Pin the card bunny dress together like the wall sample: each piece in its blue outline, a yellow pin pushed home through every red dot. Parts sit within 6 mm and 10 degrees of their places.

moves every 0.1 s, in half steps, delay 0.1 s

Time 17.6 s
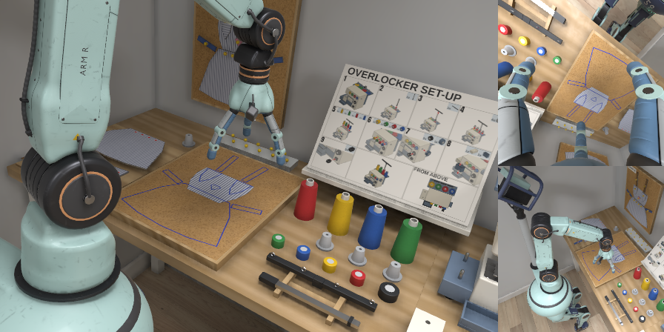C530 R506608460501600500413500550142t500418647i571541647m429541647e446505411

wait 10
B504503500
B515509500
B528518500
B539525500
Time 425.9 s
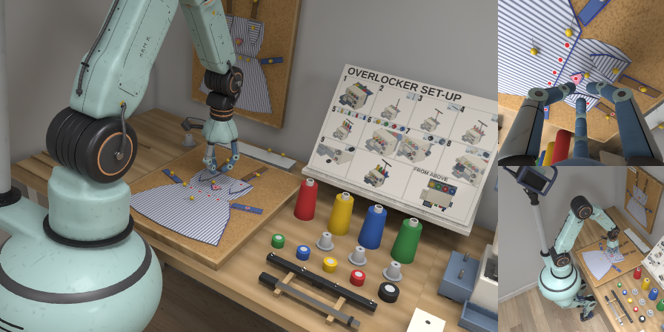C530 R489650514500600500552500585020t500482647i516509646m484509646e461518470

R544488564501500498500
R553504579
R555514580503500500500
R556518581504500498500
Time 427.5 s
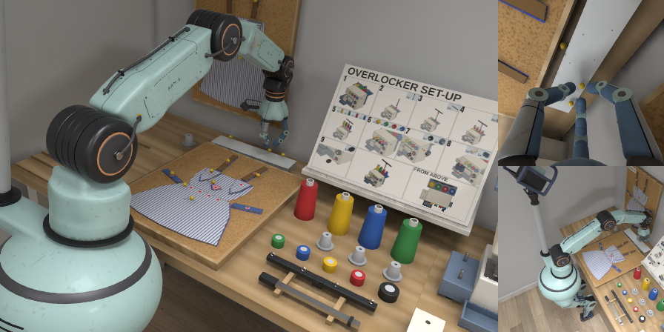C530 R528658571502600504552496585020t500482647i516509646m484509646e482562501

hold
hold
R502512501
R502524501
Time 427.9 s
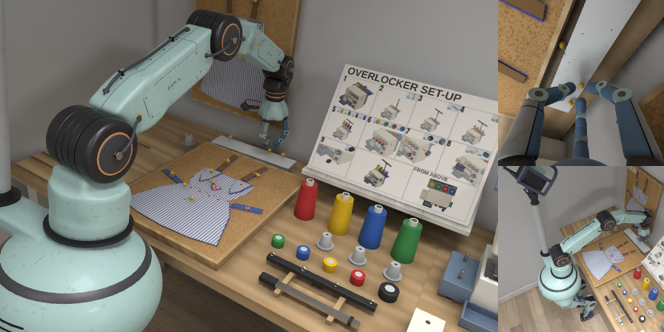C530 R528658571503600504552495585020t500482647i516509646m484509646e482562501

R502528501
R502522501499500502500
R500514500
hold
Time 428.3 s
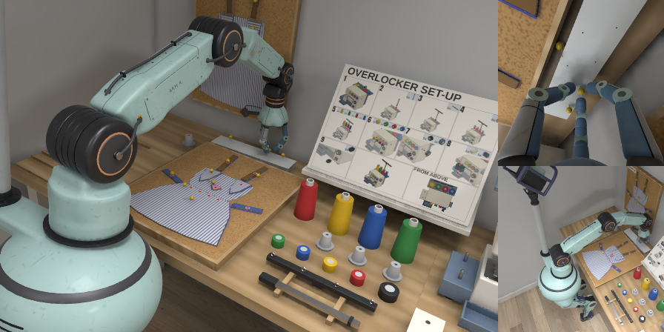C530 R528663571502600503552496585020t500482647i516509646m484509646e483566502

hold
R500498500
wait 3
Rt500505500i496498500m504498500
hold
Rt500505500m504498500
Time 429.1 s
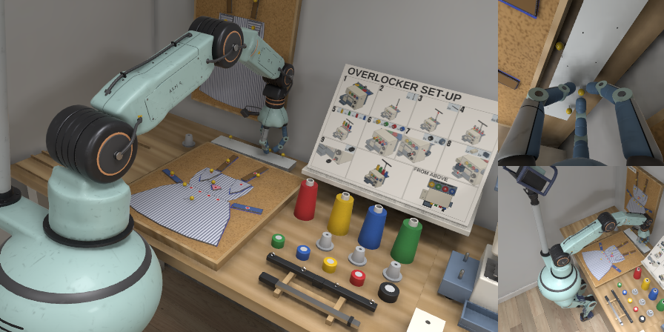C530 R528663571502600503552496585017t500484647i515508646m485509646e483565502

Rt500505500i496498500m504498500
Rt500505500i496498500m504498500
Rt500505500i496498500m504497500
Ri498499500m502499500
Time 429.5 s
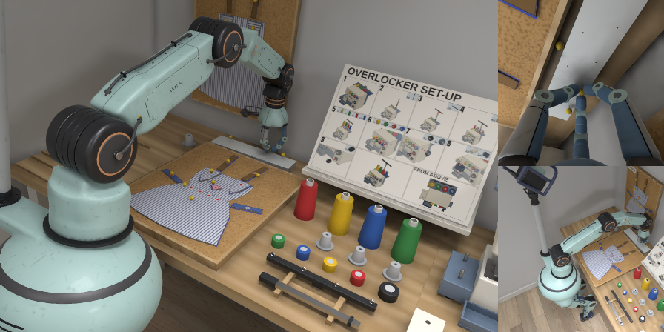C530 R528663571502600503552496585007t500490647i511506647m489506647e483565502

Rt500503498i496497498m504497498
Rt500506496i492495495m508495495
Rt500508495i489493493m511493493
Rm510494493
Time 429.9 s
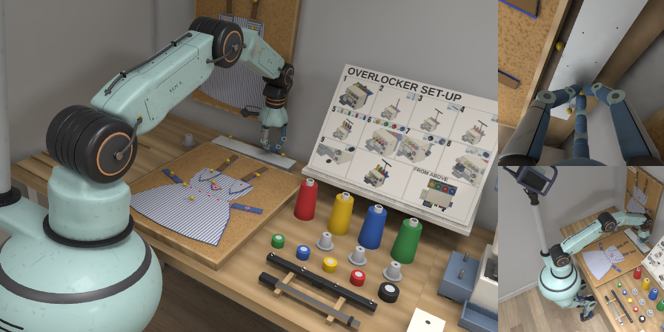C530 R528663571502600503552496585005t500491646i510505646m490506647e483565502

Ri490495494
Rt500502499i496499499m503499499
Rt500502499i497499498m503498499
Ri497498498
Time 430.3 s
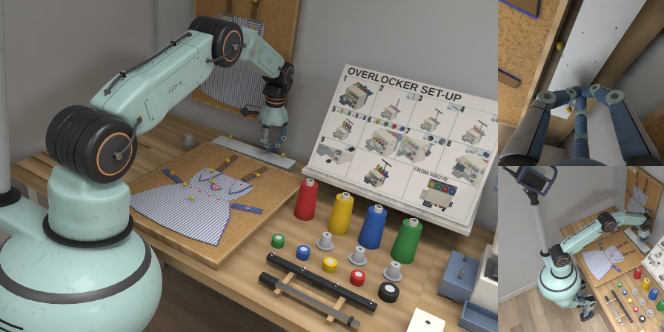C530 R528662571502600504552496585000t500493645i507504645m493504645e483565502

hold
hold
R500500500
hold
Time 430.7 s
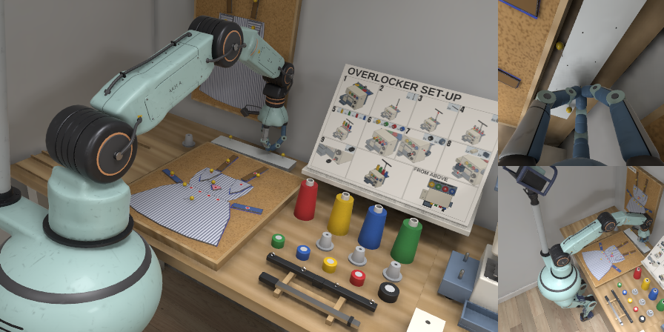C530 R528662571502600503552496585000t500493645i507504645m493504645e483565502

hold
hold
R500500500
hold
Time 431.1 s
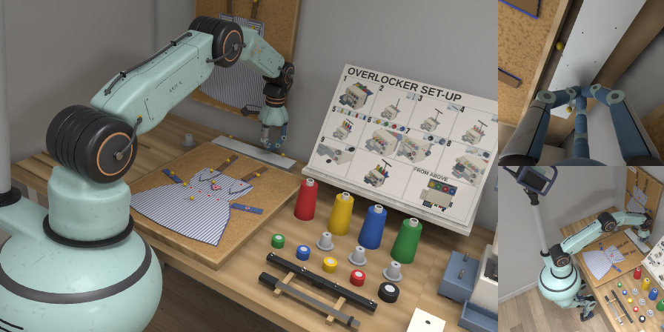C530 R528662571502600503552496585000t500493645i507504645m493504645e483565502

hold
hold
Rt500500499i498499499m501499499
Rt500498501i501501501m499500501
Rt500491501i508504501m492504501
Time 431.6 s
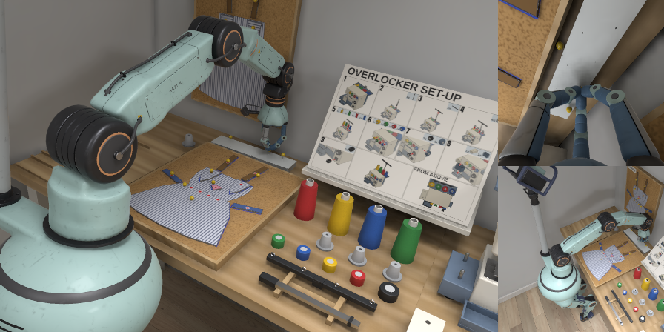C530 R528662571502600503552496585001t500492645i507504645m493504645e483565502

Rt500491501i507504501
Ri506503501m494504501
Rm497502501
Ri501501501
